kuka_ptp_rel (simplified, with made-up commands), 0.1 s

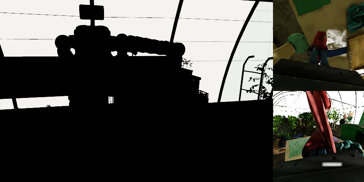R joints 1 -5 -26 118 48 -45 121, 634 183 990, 53 85 0, 82 -51 26, 4. L joints 82 51 -79 125 88 -97 -49, 625 180 1107, 0 0 -100, 84 -54 0, 7. Torso joints 754. Base. Camera 1862 -8 1282, -95 22 -23, 22 98 1

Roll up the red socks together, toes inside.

R: GRIP(0.4)
L: PTP_REL {A1 -0.29, A2 0.73, A3 -0.04, A4 0.69, A5 -0.19, A6 0.19, A7 -0.05}
L: GRIP(7.9)
